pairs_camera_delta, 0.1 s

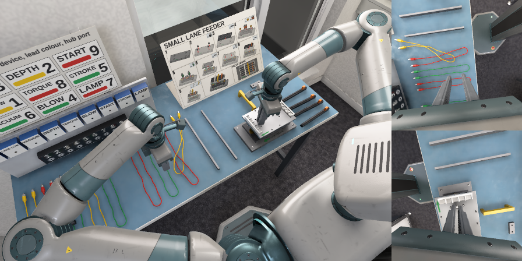R 271 -41 961, 4 53 85, -19 -83 52, 8. L -112 112 802, 4 52 85, 50 73 -47, 32. Base. Camera 1775, -4 -52 -85

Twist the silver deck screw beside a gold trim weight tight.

R: position x=-1 y=+3 z=-1 rotation rx=+1.6 ry=+20.8 rz=+33.6 grip=-8 | L: position x=+0 y=+0 z=+0 | base forward=+0 left=+0 turn_left=+0.0
